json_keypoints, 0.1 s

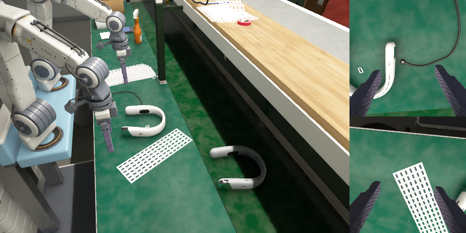R 516 -324 202, 0 0 -100, 0 100 0, 80. L 608 77 188, 0 0 -100, 0 100 0, 80. Camera 576 -911 766, 20 73 -65, 96 -26 0
{"right": {"points": [516.0, -323.7, 321.9, 516.0, -373.7, 201.9, 516.0, -273.7, 201.9]}, "left": {"points": [607.8, 77.3, 308.4, 607.8, 127.3, 188.4, 607.8, 27.3, 188.4]}}

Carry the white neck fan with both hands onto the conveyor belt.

{"right": {"points": [516.1, -323.7, 294.8, 516.0, -373.8, 174.8, 516.1, -273.8, 174.7]}, "left": {"points": [607.8, 77.3, 281.2, 607.9, 127.3, 161.2, 607.8, 27.3, 161.2]}}
